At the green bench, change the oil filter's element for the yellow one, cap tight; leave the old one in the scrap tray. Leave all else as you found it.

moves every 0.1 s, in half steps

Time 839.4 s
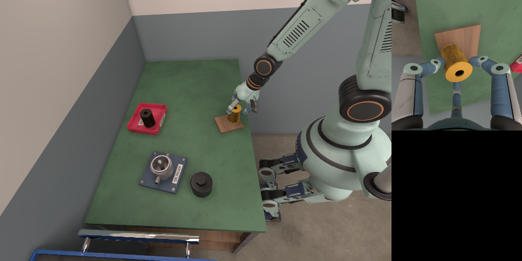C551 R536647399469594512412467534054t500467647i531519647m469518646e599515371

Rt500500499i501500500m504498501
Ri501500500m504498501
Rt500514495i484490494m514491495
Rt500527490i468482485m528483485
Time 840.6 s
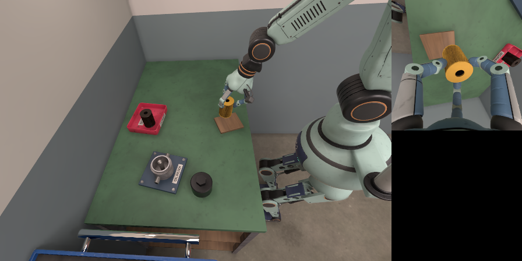C551 R523626389470595509409468526047t500471646i530517646m474516646e609512367

R423478435500484500500
R420482434498484501500
R423486435497484499500
R420486434497484499500
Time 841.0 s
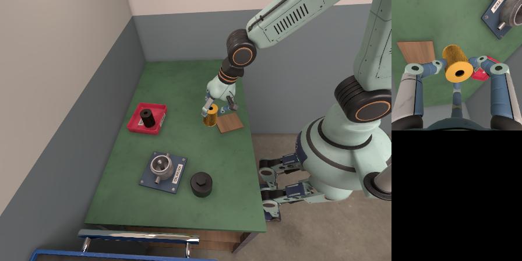C551 R506623374470595505406469515047t500471646i530517646m474516646e599515367

R421488435500484500500
R420492434500482500500
R420494434497482499500
R421496435497484499500
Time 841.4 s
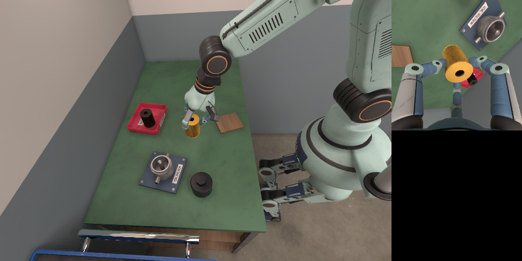C551 R489621360471596501404471503047t500471646i530517646m474516646e586520365

R419500436500484500500i460479476m535478477
R418502434500484500500
R420502434498484501500
R421504435498484501500
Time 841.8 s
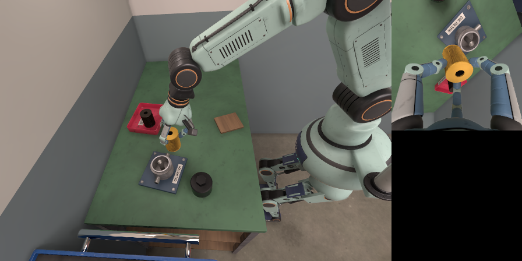C551 R471621345472596498404472492047t500471646i529518646m473516646e571529361

R427508439498486501500
R443514452500488500500
R461516469500492500500
R479512485
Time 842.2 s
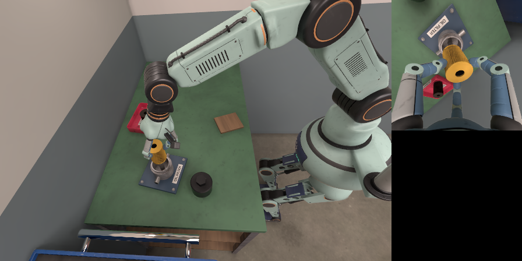C551 R460624336473596496405473485047t500471646i529518646m473516646e559539356

R493504494499498503500
hold
hold
hold
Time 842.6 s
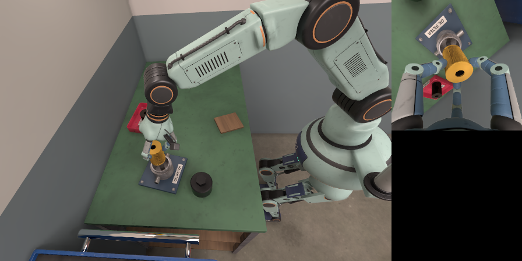C551 R460624336472596495405472484047t500471646i529518646m473516646e559540356

R499504498499500498500
R500510496
R501516497501500497500
R502518499
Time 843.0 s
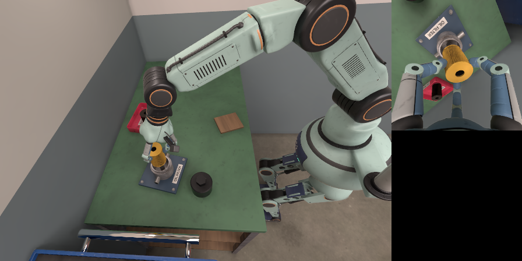C551 R460627335474596496405473484047t500471646i529518646m473516646e558541355

R502518499500500500500
R500520500
R500522500
R500526500
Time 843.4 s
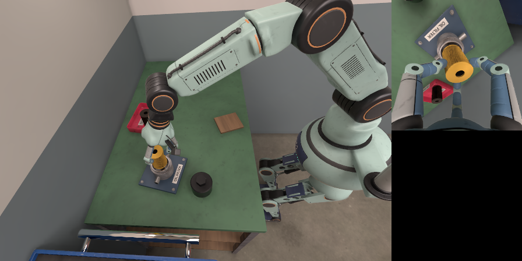C551 R460630335473596495405473484047t500471645i529518646m473517646e557542355

R500534500
R500538500i460477475m536479477
R500540500
R498542501
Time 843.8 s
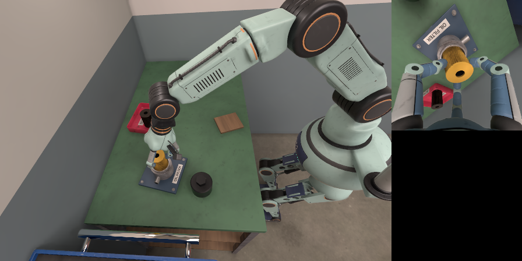C551 R460637335473596495405473484047t500471645i529518646m473517646e555543355

R498542501
R500540500
R500536500
R498530501
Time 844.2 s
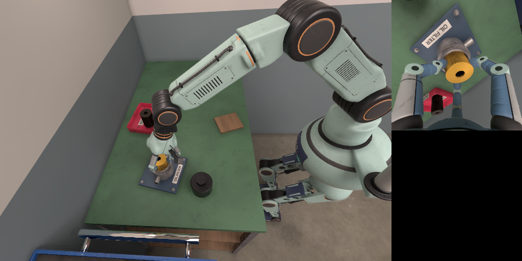C551 R460643335473596495405472484047t500472645i529518646m473517645e553545355

R498532501i461476476m536478477
R497534499
hold
hold
R496524500
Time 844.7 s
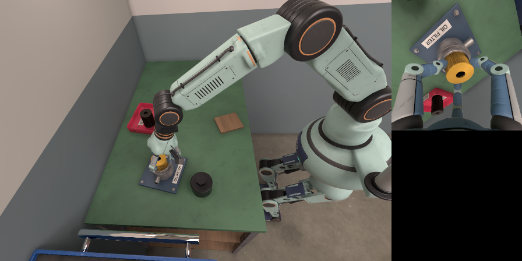C551 R460643335472596495405472484047t500472645i529519646m473518645e553545355

R496514500
R497508499
R497506499
hold
hold
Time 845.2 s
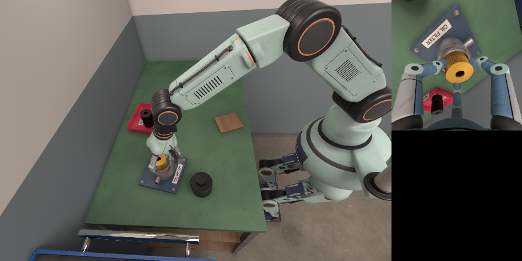C551 R460642335473596495405473484047t500471645i529518646m473517645e554545355

hold
R498504501t500517494i478487492m520488492
R498500501t500501500i499500500m501500500
Rt500498500i501501500m498501500
R500496500t500497500i503502500m497502500
R500472500t500489500i508505500m491505500
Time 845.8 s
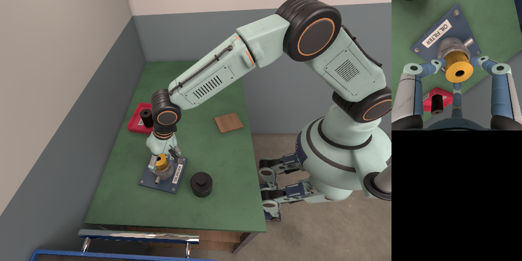C551 R460642335473596495405473484053t500468646i532519646m471518646e554545355

R502446499502494499500t500475500i520511500m480511500
R513432495506470500500t500479500i515508500m483509500
R525434487513444499500t500487500i509504500m489505500
R532460484517426499500
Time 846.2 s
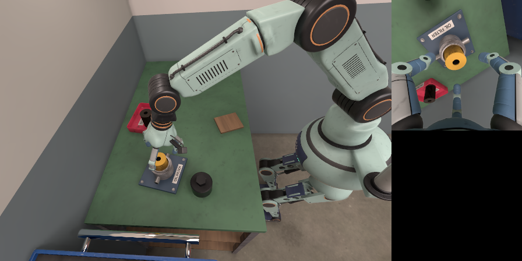C551 R463629334475597495411475463092t500446646i547528646m454527646e559540355

R538486482519416499500
R540498481519410499500
R540500481519408499500
R538500482519408499500
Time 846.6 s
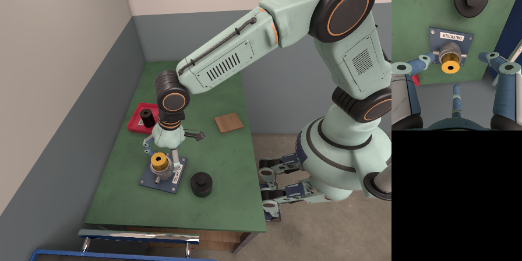C551 R471627330479598493453484413093t500445646i547527647m453527646e563535354

R538500482518410497500
R539502484516408498500
R538502482514408498500
R536504483512410497500
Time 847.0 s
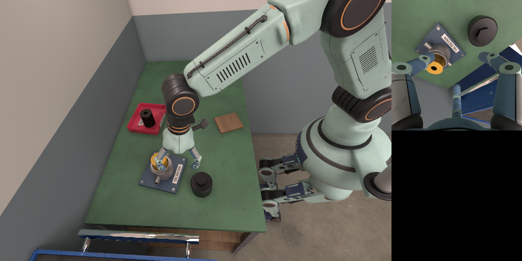C551 R480627326485599494519497402093t500445646i547527647m453527646e566533353

R536506483511408495500
R534506484511410495500
R534506484509410496500
R535508485508408494500
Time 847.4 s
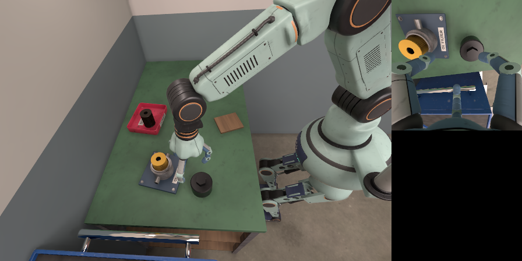C551 R488629323492600494577502436093t500445646i547527647m453527646e568532352

R535512485508408494500
R534526484508410494500
R534540482508414494500
R521550489506442498500
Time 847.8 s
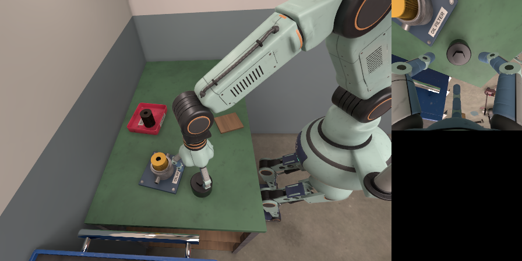C551 R496634319500600499600500498093t500445646i547527647m453527646e567533350

R511550495502470499500
R504532500502488499500
R500512500
hold
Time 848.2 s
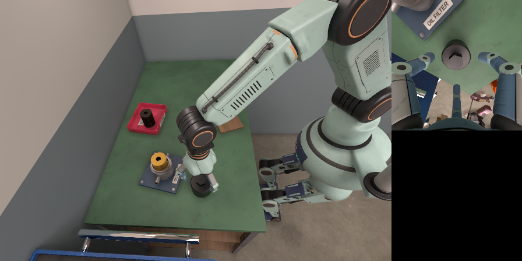C551 R497641319500600500599500513093t500445646i547527647m453527646e565535348

hold
hold
R498522501
R497546499
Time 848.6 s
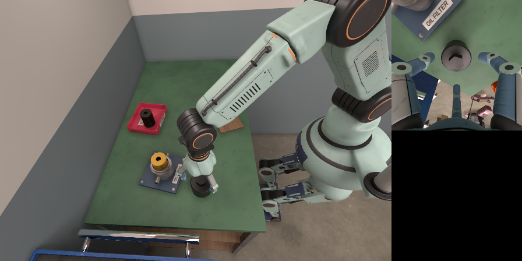C551 R497644319500600500599500512093t500445646i547527647m453527646e565535348

R497556499
R498552501
R501546502
R500538500
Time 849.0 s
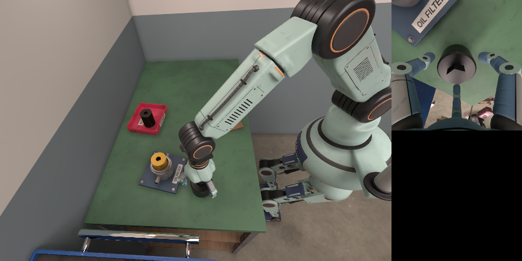C551 R496655319500600500599500512093t500445646i547527647m453527646e560540346

R500524500
R500508500
R500502500
hold
hold
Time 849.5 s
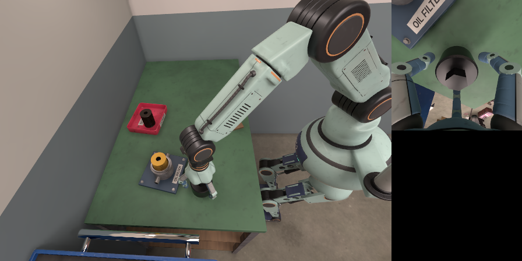C551 R496658319500600500599500512093t500445646i547527647m453527646e559541346

Rt500506500i495497500m505497500
hold
hold
Rt500505500i496498500m505497500
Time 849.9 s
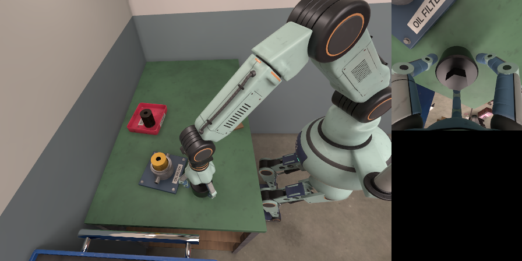C551 R496658319500600500599500512082t500451646i543525647m458524646e559541346

Rt500505500i496498500m504497500
Rt500505500i496498500m504497500
Rt500505500i496498500m500500501
Rt500499500i496497500
Rt500504499i494496499m507496499
Rt500514497i482490496m520488495
Rt500524494i472484490m531482489
